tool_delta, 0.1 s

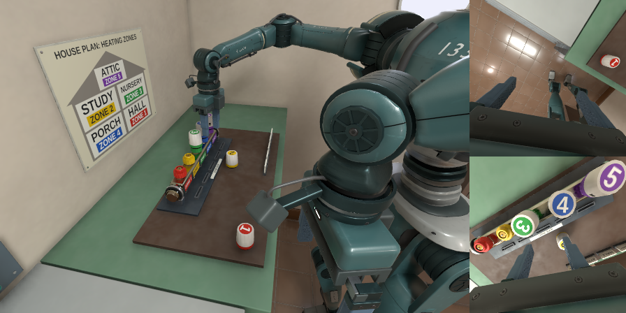R -77 356 716, 0 100 0, 45 0 89, 54. L 107 285 175, 0 100 0, -7 0 100, 110. Base. Camera 520, 0 54 84, 100 0 0

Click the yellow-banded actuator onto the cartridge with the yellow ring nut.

R464524533500499479500 L500500500 B500500500
